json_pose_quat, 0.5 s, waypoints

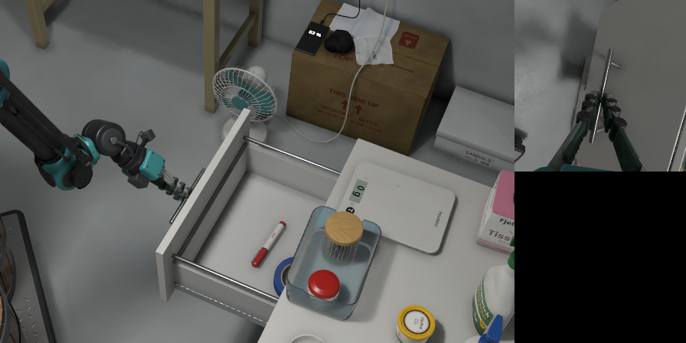R 62 618 79, 28 60 -74, 55 54 64, 11. Camera 1118 323 1659, -54 24 -80, 35 93 4
{"arm": {"position": [0.062, 0.618, 0.079], "rotation": [0.031, 0.324, 0.876, 0.356], "gripper": 0.011}}

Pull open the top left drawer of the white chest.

{"arm": {"position": [0.028, 0.587, 0.080], "rotation": [0.027, 0.322, 0.877, 0.354], "gripper": 0.000}}
